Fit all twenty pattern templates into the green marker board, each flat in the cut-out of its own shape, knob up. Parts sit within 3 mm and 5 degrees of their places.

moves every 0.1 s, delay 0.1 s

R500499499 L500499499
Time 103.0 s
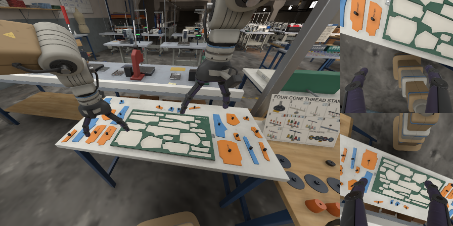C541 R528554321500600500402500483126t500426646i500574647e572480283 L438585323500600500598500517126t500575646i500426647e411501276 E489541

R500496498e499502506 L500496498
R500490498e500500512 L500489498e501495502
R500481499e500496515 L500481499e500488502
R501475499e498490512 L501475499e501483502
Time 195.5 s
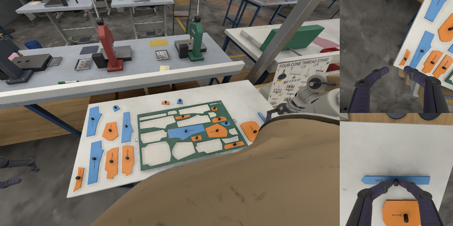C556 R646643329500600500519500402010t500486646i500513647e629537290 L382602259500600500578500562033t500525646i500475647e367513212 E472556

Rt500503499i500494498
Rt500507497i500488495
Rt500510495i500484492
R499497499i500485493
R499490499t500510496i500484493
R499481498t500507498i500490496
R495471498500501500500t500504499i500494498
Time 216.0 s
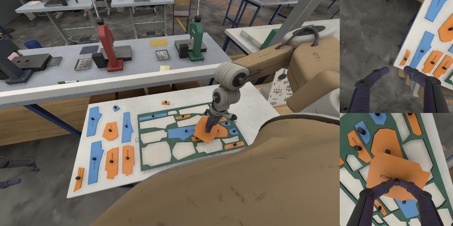C556 R541630314500600500461500408007t500488645i500512646e579537335 L382602259500600500578500562033t500525646i500475647e367512212 E472556

R437498477499522500500e416494510
R439498475500522501500e419492499
R439498473500522501500
R441499470500521501500e432501483
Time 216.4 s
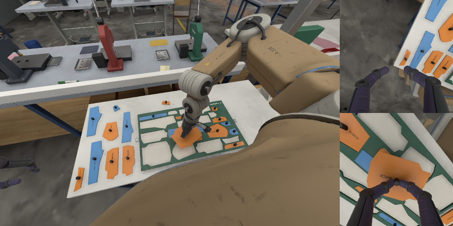C556 R515630305501600501434501425007t500488645i500512646e545536336 L382602259500600500578500562033t500525646i500475647e368512212 E472556

R442499467500521501500e434497476
R444499466500520501500e441497472
R450501467500518501500e452505471
R466509476500513501500e469512478
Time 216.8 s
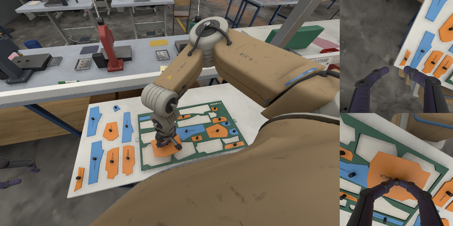C556 R491631292501600500415501448007t500488645i500512646e519536325 L383603259500600500578500562033t500525646i500475647e368513212 E472556

R483518486500507501500e483516486
R495518496500503501500
R500515499
hold
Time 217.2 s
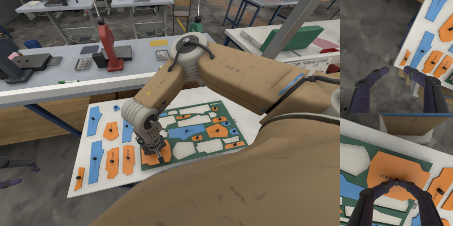C556 R483637287501600500410501457007t500488645i500512646e514542321 L383602259500600500578500562033t500525646i500475647e368512212 E472556

R501502499
R501499500
hold
hold
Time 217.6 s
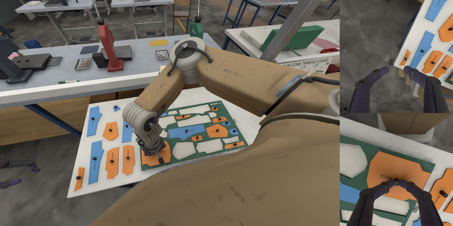C556 R483639287500600500410500457007t500488645i500512646e515543321 L383603259500600500578500562033t500525646i500475647e368512212 E472556

hold
R503498500
hold
hold
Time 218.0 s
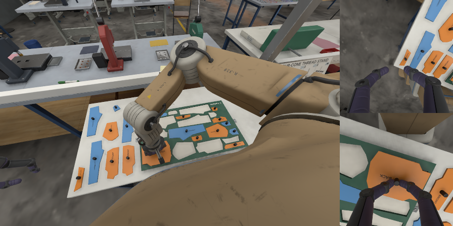C556 R484639288500600500410500456007t500488645i500512646e515543321 L383603259500600500578500562033t500525646i500475647e368512212 E472556

hold
R502500500499498500500
R503500501499497500500
R503501501
R502502501
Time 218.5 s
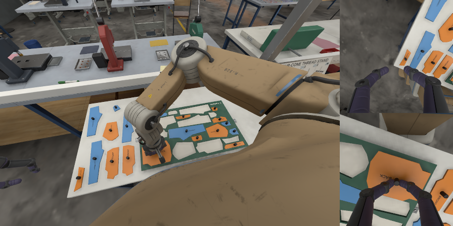C556 R484639288500600499411500454007t500488645i500512646e516543321 L383603259500600500578500562033t500525646i500475647e368512212 E472556

R501503500
R501503499
R501502499
R502502500
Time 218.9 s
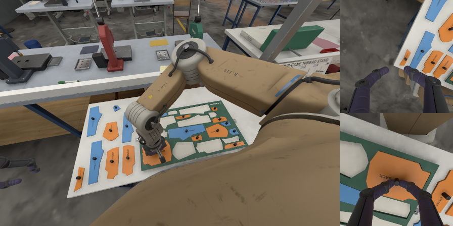C556 R484641288500600499411500454007t500489645i500512646e516544321 L383603259500600500578500562033t500525646i500475647e368512212 E472556

hold
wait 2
Rt500505498i500493498
R502498499t500499500i500499500
R502497499t500498500i500502500
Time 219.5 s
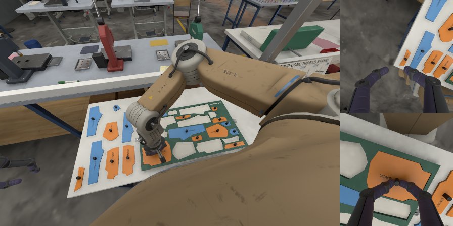C556 R484641288500600499411500454008t500489645i500513646e516544321 L383603259500600500578500562033t500525646i500475647e368512212 E472556

R501495499t500496500i500503500
R501487500t500488500i500510499
R502478500i500512500
R504469503500501500500t500491500i500508500
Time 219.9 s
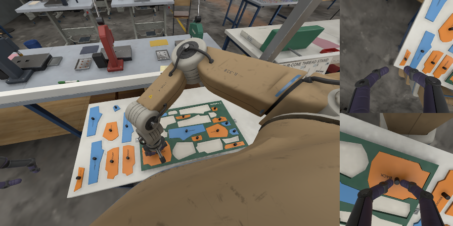C556 R484638288500600499411500454022t500480646i500519646e516541322 L383603259500600500578500562033t500525646i500475647e368512212 E472556

R510465507500504500500e509471509
R524469521500511500500e524465517 Le500500501
R538474534500518499500e542468526
R547478541499522499500e557477528
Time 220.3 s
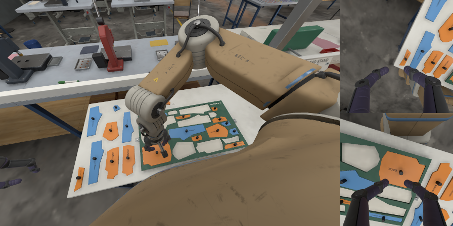C556 R491625294500600500407500464034t500475646i500525646e526528329 L383603259500600500578500562033t500525646i500475647e368512212 E472556

R548480543500523500500
R547481542500522499500
R547480542500523499500
R548480543500523499500
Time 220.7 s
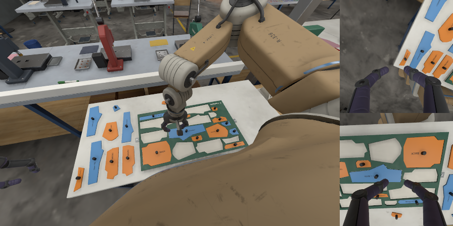C556 R510616312500600499400500496034t500474646i500525646e555521337 L383602259500600500578500562033t500525646i500475647e368512211 E472556

R547481542500522499500
R547480542500523499500e560489491
R545481539501522499500e550485487
R539484534501518499500e538488487
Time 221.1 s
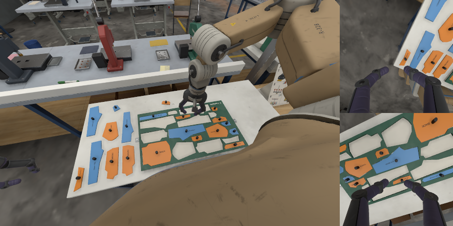C556 R529608330499600499404500530034t500474646i500525646e581517333 L382602259500600500578500562033t500525646i500475647e367512211 E472556

R532486528501515499500e528494489
R524489521500512499500e519497492
R516492514500508499500
R509496507501504499500
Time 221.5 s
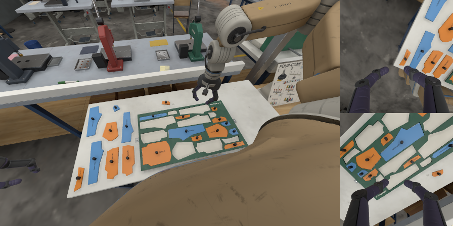C556 R541604341500600499412500548034t500474646i500525646e591515329 L382603259500600500578500562033t500525646i500475647e367512212 E472556

R503498502501501500500
hold
hold
hold
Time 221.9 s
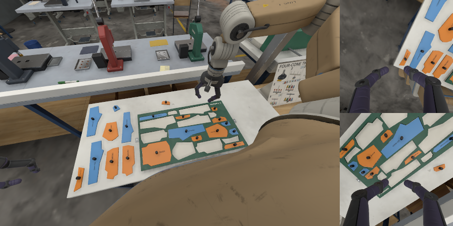C556 R543603342500600500413500550034t500474646i500525646e591515329 L382603259500600500578500562033t500525646i500475647e367512212 E472556

hold
L500499499
R500499498
L500499498
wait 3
E507500
E529500
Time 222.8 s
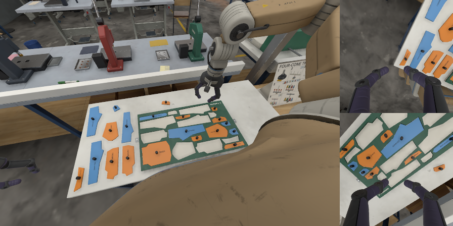C556 R543603342500600500413500550034t500474646i500525646e591515329 L382603259500600500578500562033t500525646i500475647e367513211 E472556

E562500
E596500
E623500
E638500
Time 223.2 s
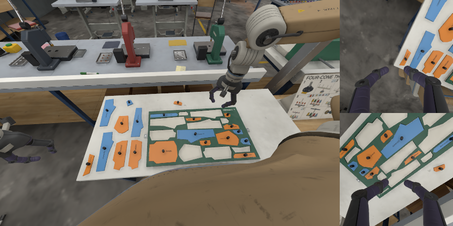C556 R570603326500600500429500571034t500474646i500525646e613515301 L393603289500600500592500539033t500525646i500475647e367513247 E487556

E639500
L500499499 E623500
E594500
E557500
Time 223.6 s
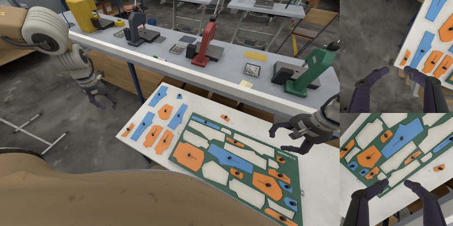C556 R610603274499600500478500598034t500474646i500525646e633515229 L440603336500600500599500484033t500525646i500475647e395513315 E520556

hold
hold
hold
hold
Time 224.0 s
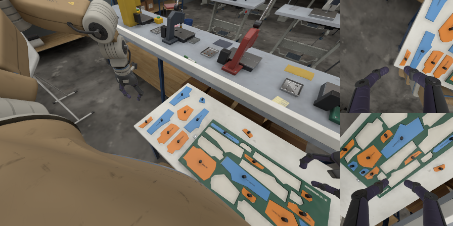C556 R615603257499600500493500600034t500474646i500525646e631515210 L456603344500600500595500470033t500525646i500475647e408513329 E528556

hold
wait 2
B499496494
B496488482
R501499498 B493479469
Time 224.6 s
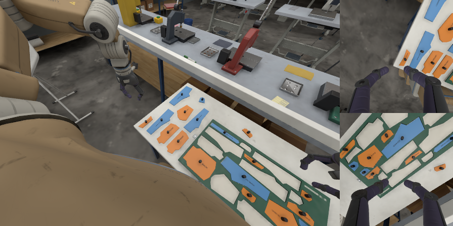C556 R615603257500600500493500600034t500474646i500525646e632515209 L456603343500600500595500470033t500525646i500475647e409513328 E528556

B490470458
B486462447
B484457438
B482452429
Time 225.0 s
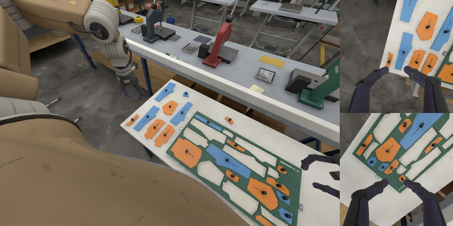C556 R615603257499600500493500600034t500474646i500525646e631515209 L456603343500600500595500470033t500525646i500475647e409512329 E528556

B480448424
B479447423
B479445421
B480447423
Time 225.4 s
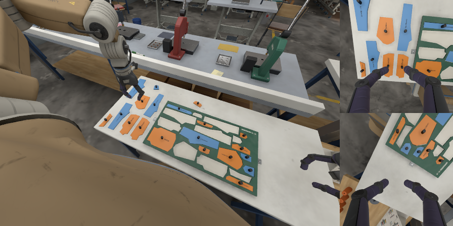C556 R615603257499600500493500600034t500474646i500525646e631515209 L456603343500600500595500470033t500525646i500475647e408513329 E528556

B481449426
B482453431
B484459441
B487465450
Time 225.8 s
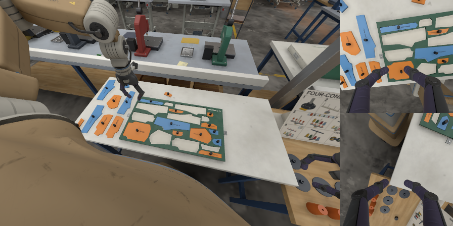C556 R614604258499600500493500600034t500474646i500525646e630515210 L456602344500600500595500470033t500525646i500475647e407513330 E528556

B490472460
B494481473
B497490486
hold
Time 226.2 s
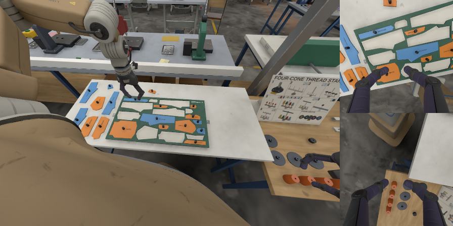C556 R614603258499600500493500600034t500474646i500525646e630515211 L455603344500600500595500470033t500525646i500475647e407513330 E528556

hold
hold
hold
hold
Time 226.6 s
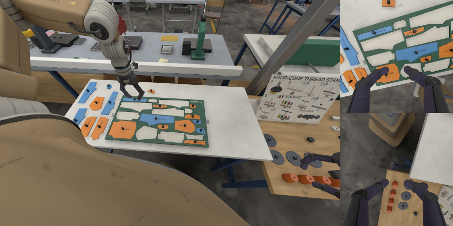C556 R615603257499600500493500600034t500474646i500525646e631515210 L456603344500600500595500470033t500525646i500475647e409513329 E528556

hold
hold
L498500500
L490503503500497500500
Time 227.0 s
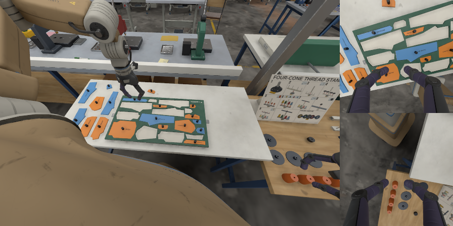C556 R615603257499600500493500600034t500474646i500525646e631515210 L456603344500600500595500470033t500525646i500475647e408513329 E528556

L481507507500493500500
L471512512500489500500
L463516516500486500500
L457519518500485500500
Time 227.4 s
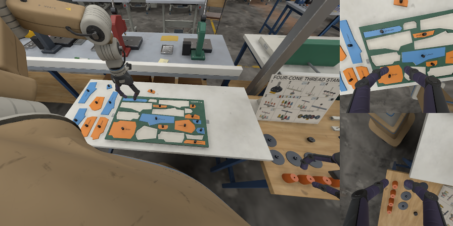C556 R615603257499600500493500600034t500474646i500525646e631515210 L445608349500600500599500484033t500525646i500475647e401518327 E528556

L453521520501483500500
L451522521501482501500
L451522522501482501500
L452521522501482501500e490520495
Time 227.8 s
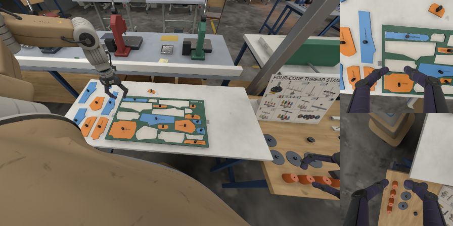C556 R615603257499600500493500600034t500474646i500525646e631515210 L425618358500600499600500510033t500525646i500475647e393525322 E528556

L452521521501482501500e493519497
L452521521501482500500e499516500
L456520520501484500500e504513505
L466521515501488501500e508514508
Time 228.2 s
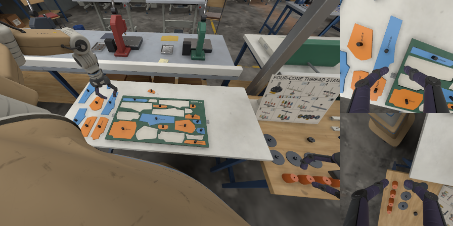C556 R615603257500600500493500600034t500474646i500525646e632515210 L405627368501600499594500534033t500525646i500475647e391532322 E528556

L479522510501492501500
L491518505
L498513501
L501506499
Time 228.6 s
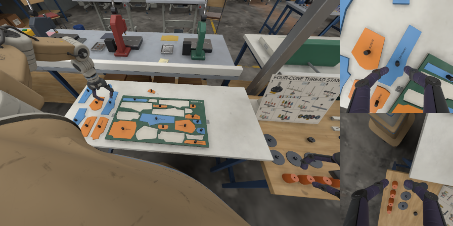C556 R615603257500600500493500600034t500474646i500525646e632515210 L399635370500600499591500541033t500525646i500475647e394537324 E528556

L501501498501499500500
L501499498
hold
L501499499t500496500i500505500
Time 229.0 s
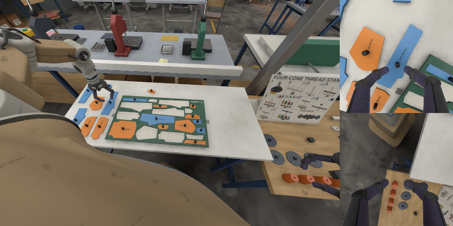C556 R615603257500600500493500600034t500474646i500525646e632515210 L399636370500600500591500542033t500525646i500475647e394537324 E528556

L502504499
L503511499t500496500i500505500
L502513499t500496501i500505500
L501511499501500500500t500496501i500505500
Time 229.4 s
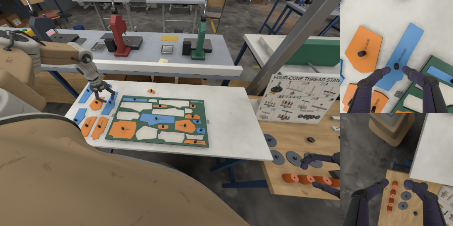C556 R615603257500600500493500600034t500474646i500525646e631515210 L400640371500600500591500542023t500520646i500480647e396539325 E528556

L501507498t500496500i500505500
L501503499t500494500i500505500
L500500499t500494500i500505500
Lt500495500i500505500
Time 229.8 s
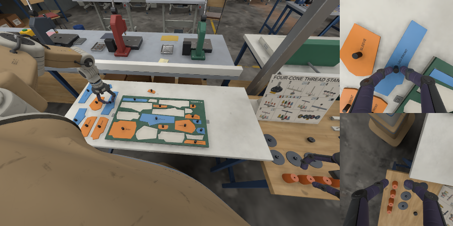C556 R615603257500600500493500600034t500474646i500525646e631515210 L400643371500600500591500542012t500514646i500486647e396540326 E528556

Lt500494500i500501500
Lt500496498i500505498
Lt500493496i500511495
Lt500490495i500518492
Lt500490495
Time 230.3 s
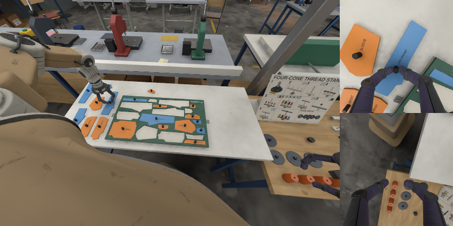C556 R615603257500600500493500600034t500474646i500525646e631515210 L400643371500600500591500542008t500512646i500487646e396540325 E528556

hold
hold
hold
L501498498
L502497498
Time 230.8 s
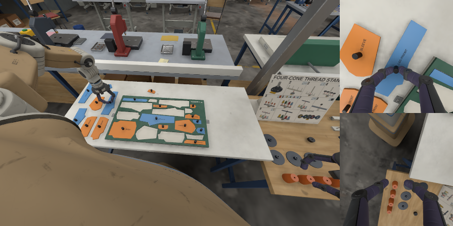C556 R615603257500600500493500600034t500474646i500525646e631515210 L400643371500600500591500542007t500512646i500487646e396540325 E528556

hold
hold
hold
L499490498
L499480498
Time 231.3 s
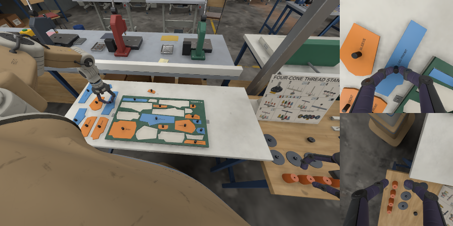C556 R615603257500600500493500600034t500474646i500525646e631515210 L401643370500600500591500542007t500512646i500487646e396540325 E528556

L502470497500499500500
L509466496499496500500
L531474493499486500500
L552488489499476500500
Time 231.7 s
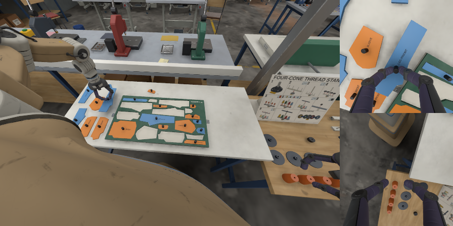C556 R615603257500600500493500600034t500474646i500525646e632515210 L403631370500600500589500546007t500512646i500487646e393535323 E528556

L565495487500471500500
L565497486500470500500
L566498485500470500500
L566498486499470500500e536502521
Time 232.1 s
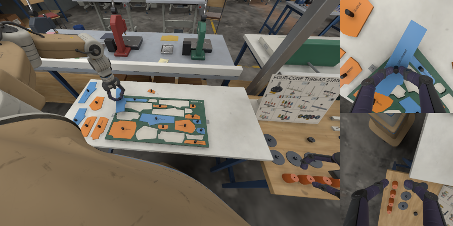C556 R615603257500600500493500600034t500474646i500525646e631515210 L429630365500600501563500578007t500512646i500487646e400536328 E528556

L564498486499470500500e540501520
L566498486500469499500e543504519
L564499486500470499500e545507516
L564499486500470500500e550508513
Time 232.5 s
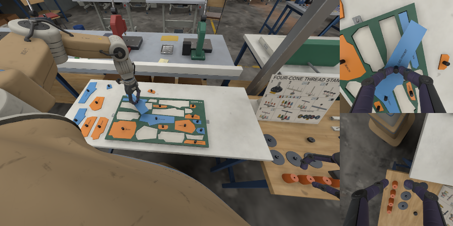C556 R615603257500600500493500600034t500474646i500525646e631515210 L460630358499600500519500598007t500512646i500487646e417537336 E528556

L564498486500470500500e556502511
L563498486500470499500e558494507
L562498487500471499500e559495502
L558501488500472500500e557501496
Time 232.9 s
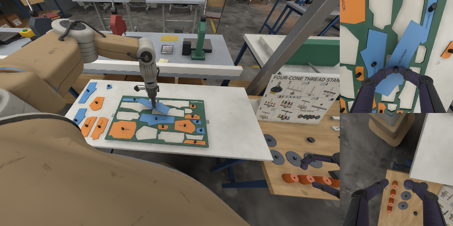C556 R615603257500600500493500600034t500474646i500525646e631515210 L483630353499600500481500598007t500512646i500487646e441537339 E528556

L541510491500480500500e544506494
L521518495500490499500e526510495
L506519498500496499500
L500515499
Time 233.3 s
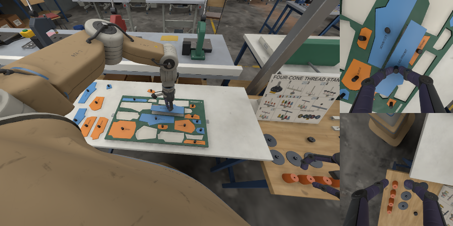C556 R614603257499600500493500600034t500474646i500525646e631515210 L498635350499600499458501591007t500512646i500487646e454540337 E528556

L498508500
hold
hold
hold
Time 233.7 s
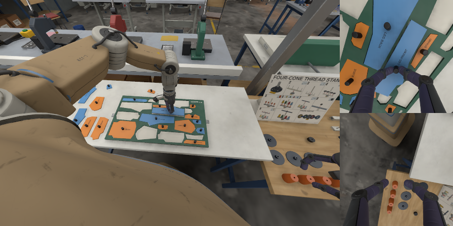C556 R615603257499600500493500600034t500474646i500525646e631515210 L499639350499600499458501591007t500512646i500487646e454542337 E528556

hold
hold
L497499500
hold
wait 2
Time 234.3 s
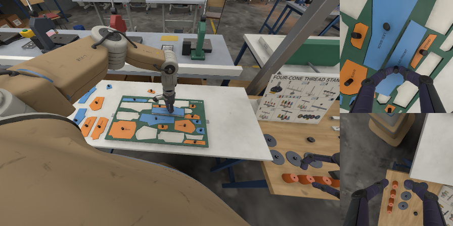C556 R615603257499600500493500600034t500474646i500525646e631515210 L498639351500600499458501591007t500512646i500487646e454542337 E528556

L498499498501500500500
L498500497
L498502498
L498502499500500499500
